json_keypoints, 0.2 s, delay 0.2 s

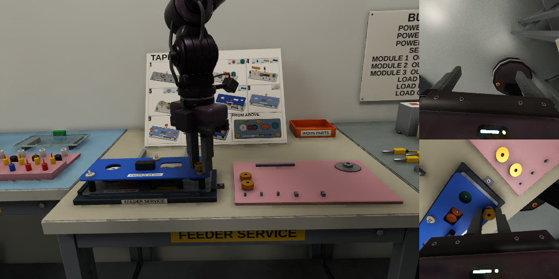R 379 -136 71, 0 0 -100, -100 4 0, 24. L 486 356 158, 0 0 -100, 0 -100 0, 110. Base. Camera -14 278 307, 63 -71 -31, -76 -65 -4
{"right": {"points": [379.6, -136.3, 191.1, 401.6, -137.3, 71.0, 357.1, -135.5, 71.1]}, "left": {"points": [486.6, 355.9, 277.6, 486.2, 290.6, 157.7, 486.2, 420.6, 157.4]}, "base": [0.0, 0.0, 0.000]}

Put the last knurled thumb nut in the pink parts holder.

{"right": {"points": [379.7, -137.0, 194.7, 388.4, -131.6, 74.7, 370.7, -141.4, 74.7]}, "left": {"points": [486.2, 355.7, 277.8, 486.0, 290.5, 157.8, 486.0, 420.5, 157.7]}}
